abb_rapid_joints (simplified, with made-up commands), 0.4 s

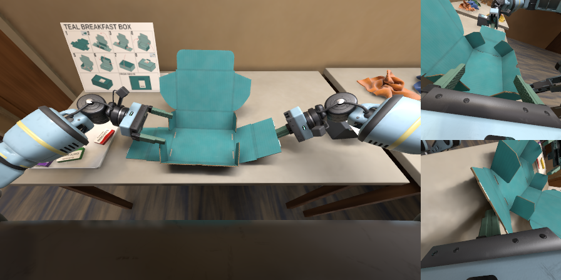R joints 105 61 -92 95 -49 56 -150, 509 -224 60, -2 75 -66, 29 63 72, 0. L joints 81 53 -60 94 -45 60 -75, 509 153 113, -5 -94 -34, -100 3 6, 108. Torso joints 370. Base. Head 0 55. Camera 199 0 481, 57 0 -82, 0 -100 0
T_ROB_R: MoveAbsJ [105.2,60.8,-91.7,94.8,-49.1,55.9,-150.1], v10, fine, tool0;
T_ROB_R: g_MoveTo 0.0;
T_ROB_L: MoveAbsJ [81.2,53.1,-59.6,94.4,-45.0,59.8,-74.6], v10, fine, tool0;
T_ROB_L: g_MoveTo 108.4;
Set_torso [370.3];
Set_base [0.0,0.0,0.0];
Set_head [0.0,55.1];

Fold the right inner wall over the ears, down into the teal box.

T_ROB_R: MoveAbsJ [105.3,60.8,-91.7,94.9,-49.1,55.9,-150.0], v10, fine, tool0;
T_ROB_R: g_MoveTo 0.2;
T_ROB_L: MoveAbsJ [86.2,48.8,-62.0,86.0,-42.8,65.2,-71.4], v100, fine, tool0;
T_ROB_L: g_MoveTo 109.7;
